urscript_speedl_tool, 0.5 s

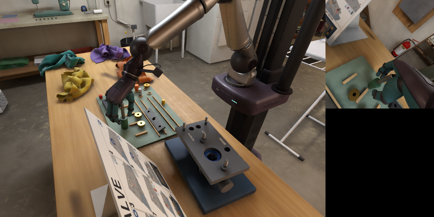R -131 433 535, 0 100 0, -67 0 -74, 36, tips 15 21 124, 23 72 125, 6 72 125, -10 40 66, -21 39 59. Base. Camera 492, 1 59 80, 100 -1 0

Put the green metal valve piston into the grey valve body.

speedl(in_tool([0.000, 0.000, 0.000, 0.00, 0.00, 0.00]), a=5)
rq_move(189)
set_thumb([0.000, 0.009, 0.000])
set_index([0.000, -0.011, 0.000])
set_middle([0.000, -0.012, 0.000])
set_ring([0.000, 0.000, 0.000])
set_little([0.000, 0.000, 0.000])
set_base([0.000, 0.000, 0.000])
